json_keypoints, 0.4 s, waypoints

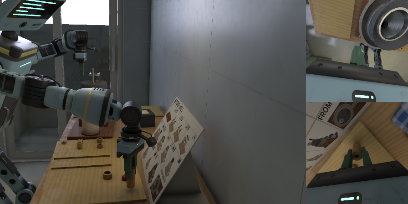R 618 -510 875, -1 -1 -100, -49 -87 1, 26. L 372 315 1082, 1 1 -100, -1 -100 -1, 0. Base. Camera 576 -1444 1358, 12 96 -24, 99 -11 3
{"right": {"points": [618.7, -509.2, 994.7, 629.0, -489.9, 874.4, 606.3, -530.2, 874.9]}, "left": {"points": [370.9, 313.9, 1201.7, 371.8, 305.3, 1081.6, 372.1, 325.3, 1081.9]}, "base": [0.0, 0.0, 0.000]}

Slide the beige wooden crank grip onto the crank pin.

{"right": {"points": [619.1, -509.0, 1030.5, 622.9, -501.1, 910.4, 613.1, -518.6, 910.6]}, "left": {"points": [370.8, 314.0, 1201.7, 371.7, 305.4, 1081.6, 372.0, 325.4, 1081.9]}, "base": [0.0, 0.2, 0.000]}
